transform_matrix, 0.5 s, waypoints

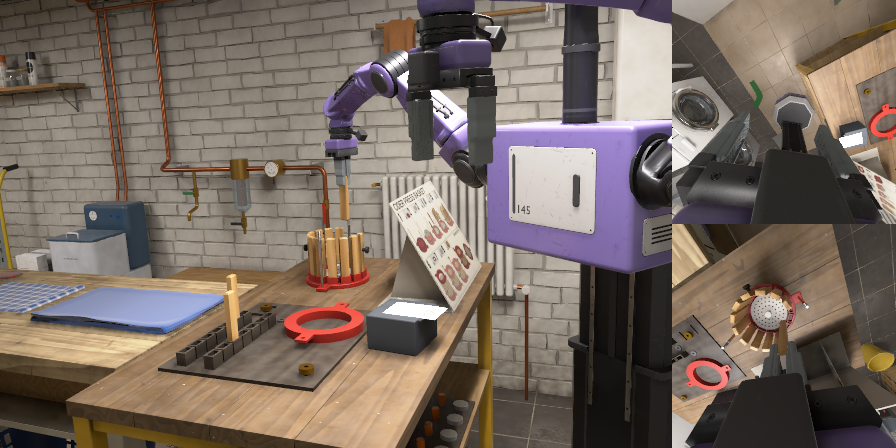R 129 -756 285, 1 1 -100, -93 -38 -1, 11. L 536 210 436, 0 0 -100, 0 -100 0, 94. Base. Camera 1006 772 494, -48 -86 -19, -87 49 -6
right matrix: 0.380 -0.925 0.009 0.129 -0.925 -0.380 0.009 -0.756 -0.005 -0.012 -1.000 0.285; gripper: 0.011
left matrix: 1.000 0.000 0.000 0.536 0.000 -1.000 0.000 0.210 0.000 0.000 -1.000 0.436; gripper: 0.094
base: 0.000 0.000 0.000

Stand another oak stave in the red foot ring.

right matrix: 0.432 -0.902 0.000 0.110 -0.902 -0.432 0.011 -0.769 -0.010 -0.005 -1.000 0.190; gripper: 0.000
left matrix: 1.000 0.001 0.000 0.536 0.001 -1.000 0.000 0.210 0.000 0.000 -1.000 0.436
